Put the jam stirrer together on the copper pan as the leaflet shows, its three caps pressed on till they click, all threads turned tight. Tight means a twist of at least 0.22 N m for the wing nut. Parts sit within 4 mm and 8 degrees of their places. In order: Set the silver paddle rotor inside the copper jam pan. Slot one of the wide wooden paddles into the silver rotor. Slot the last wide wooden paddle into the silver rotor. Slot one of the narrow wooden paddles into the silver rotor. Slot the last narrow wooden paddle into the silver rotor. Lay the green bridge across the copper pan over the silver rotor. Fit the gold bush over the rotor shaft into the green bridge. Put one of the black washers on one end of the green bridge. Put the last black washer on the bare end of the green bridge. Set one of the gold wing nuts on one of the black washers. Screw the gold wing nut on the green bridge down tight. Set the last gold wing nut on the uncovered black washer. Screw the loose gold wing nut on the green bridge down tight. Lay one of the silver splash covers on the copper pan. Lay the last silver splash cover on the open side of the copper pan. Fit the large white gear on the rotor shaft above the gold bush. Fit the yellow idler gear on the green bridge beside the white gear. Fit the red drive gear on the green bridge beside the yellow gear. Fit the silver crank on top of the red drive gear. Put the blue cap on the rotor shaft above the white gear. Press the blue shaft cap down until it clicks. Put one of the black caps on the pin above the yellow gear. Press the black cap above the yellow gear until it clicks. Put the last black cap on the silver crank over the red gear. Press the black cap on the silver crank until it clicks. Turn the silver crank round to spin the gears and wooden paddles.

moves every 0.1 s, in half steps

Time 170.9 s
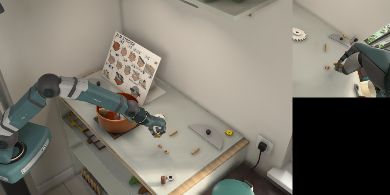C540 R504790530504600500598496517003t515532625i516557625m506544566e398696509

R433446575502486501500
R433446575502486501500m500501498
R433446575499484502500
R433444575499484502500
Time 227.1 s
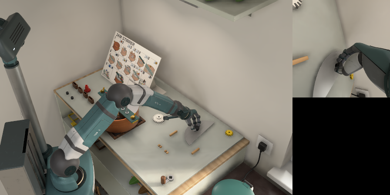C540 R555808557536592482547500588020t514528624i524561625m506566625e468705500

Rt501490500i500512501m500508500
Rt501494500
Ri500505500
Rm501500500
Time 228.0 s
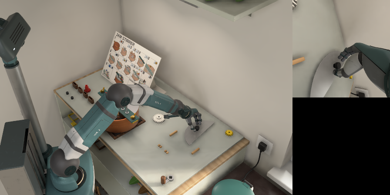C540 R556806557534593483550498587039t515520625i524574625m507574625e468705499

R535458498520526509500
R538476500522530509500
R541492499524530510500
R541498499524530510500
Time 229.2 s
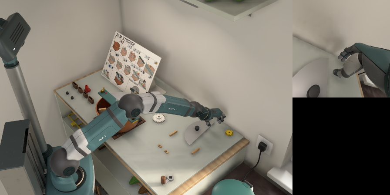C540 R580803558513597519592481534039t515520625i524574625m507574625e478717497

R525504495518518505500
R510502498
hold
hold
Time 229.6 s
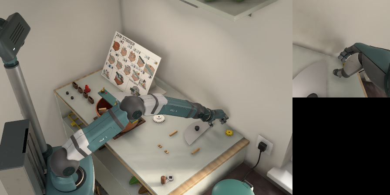C540 R582803557513596523594481527039t515520625i524574625m507574625e480719497

R498526504
R498548508500498500500
R492544516500496500500
R486516522500496500500
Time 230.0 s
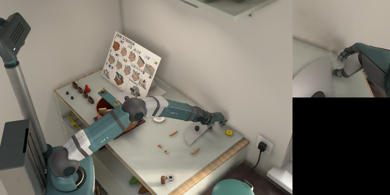C540 R581810560512596523594481529039t514520624i524574625m507574625e481723498

R479504532500494500500
R480502542500494500500t502499500
R477502551500492500500t503498500
R473502556500490500500t504497500
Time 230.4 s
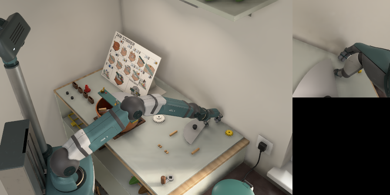C540 R577810568511597524592481534038t513521624i524574625m507574625e479724502

R466502555500490500500
R463502553500490500500
R458502550500492500500t503497501
R456502549502492501500
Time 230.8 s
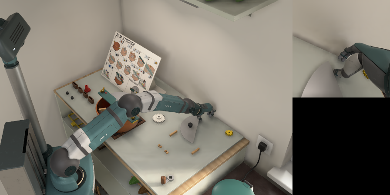C540 R569810578509597524590481540038t514521624i524574625m507574625e477724506

R458502541502492501500t503496501
R463502532500494500500t503496501
R476502519500496500500
hold
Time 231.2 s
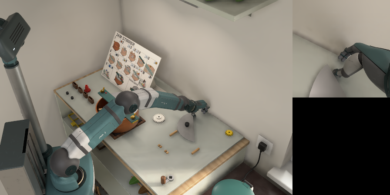C540 R563810584508597525588481543039t515520625i524574625m507574625e474722509

hold
Rt502496500
hold
R493504501
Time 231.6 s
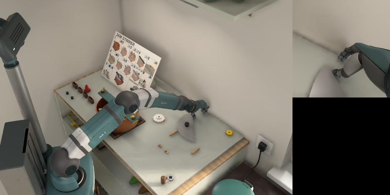C540 R563810584508597525588481543040t516519624i524574625m507574625e474722509

R487500502500498500500
R494484503
R502466496
R488456476493498501500t499500500
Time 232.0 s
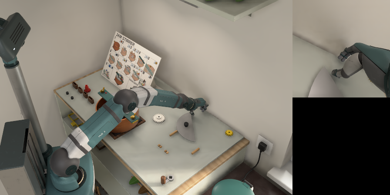C540 R562806584508597524588482544043t517516625i524574625m507574625e473720509

R465460454485492503500t498503500
R448470441477488506500
R439480431474486507500
R436488428473484508500
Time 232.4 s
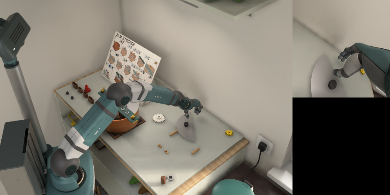C540 R551801571503599510584492554040t515519625i524574625m507574625e467707503

R439490431476484507500
R460494456484488505500
R483498482
R497502496
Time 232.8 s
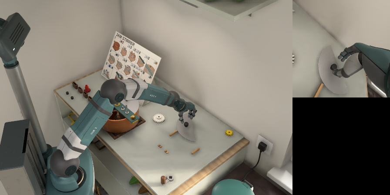C540 R544800563501600500580499560040t515519625i524574625m507574625e463699499

R501500498499500502500
hold
hold
R500524500
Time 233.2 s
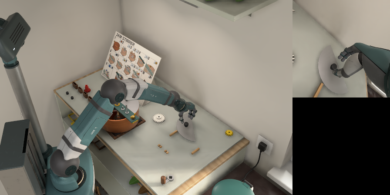C540 R544800563500600500580500559040t515519625i524574625m507574625e463699499

R500546500
R500550500
R501536498
R501518498
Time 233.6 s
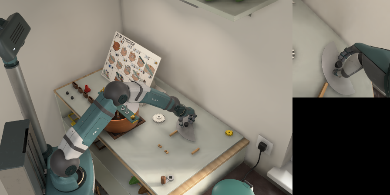C540 R544809563500600500580500559040t515519625i524574625m507574625e465703501

R500506500
hold
hold
Rt500505500i500495500m500495500
hold
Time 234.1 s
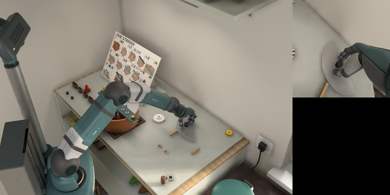C540 R544809563500600500580500559036t515521625i524572625m507572625e466704501

Rt500505500i500495500m500495500
Rt500505500i500495500m500495500
Rt500504500i500495500m500495500
Rt500505500i500495500m500495500
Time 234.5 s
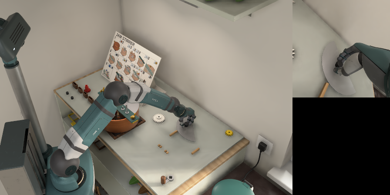C540 R544809563500600500580500559024t516527625i524566625m507566625e466704501

Rt499505500i500495500m500495500
Rt499505500i500495500m500495500
Rt499500500i500495500m500494500
Rt500502499i500499499m500499499
Rt501511497i499496499m499495498
